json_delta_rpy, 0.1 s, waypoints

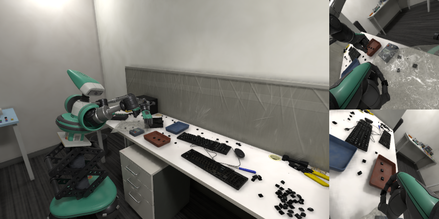R 534 -289 81, 0 1 -100, -22 -98 -1, 4, tips 18 33 107, 18 59 107, 6 45 64, -10 42 58, -22 41 52. L 547 -30 79, 0 0 -100, 22 98 0, 3, tips 17 -33 106, 18 -59 108, 6 -44 65, -10 -42 57, -22 -41 53. Base. Camera -258 -1411 702, 62 72 -33, 75 -66 -1

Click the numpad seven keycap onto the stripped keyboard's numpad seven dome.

{"right": {"position": {"x": 0.1, "y": 0.6, "z": -0.5}, "rotation": {"roll": 0.0, "pitch": -0.3, "yaw": 0.6}, "grip": 0.00, "thumb": {"thumb_x": 0.1, "thumb_y": 3.3, "thumb_z": -1.4}, "index": {"index_x": 1.0, "index_y": -4.2, "index_z": -1.7}, "middle": {"middle_x": 0.0, "middle_y": -0.1, "middle_z": 0.5}, "ring": {"ring_x": -0.1, "ring_y": 0.3, "ring_z": -0.1}, "little": {"little_x": 0.7, "little_y": -0.5, "little_z": 0.4}}, "left": {"position": {"x": 0.1, "y": -0.2, "z": 0.1}, "grip": 0.00, "thumb": {"thumb_x": 0.3, "thumb_y": -3.7, "thumb_z": -1.5}, "index": {"index_x": 0.9, "index_y": 2.9, "index_z": -1.1}, "middle": {"middle_x": 0.0, "middle_y": -0.2, "middle_z": 0.6}, "ring": {"ring_x": -0.1, "ring_y": -0.2, "ring_z": -0.2}, "little": {"little_x": 0.7, "little_y": 1.0, "little_z": 0.9}}, "base": {"forward": -10.1, "left": -86.5, "turn_left": 1.0}}
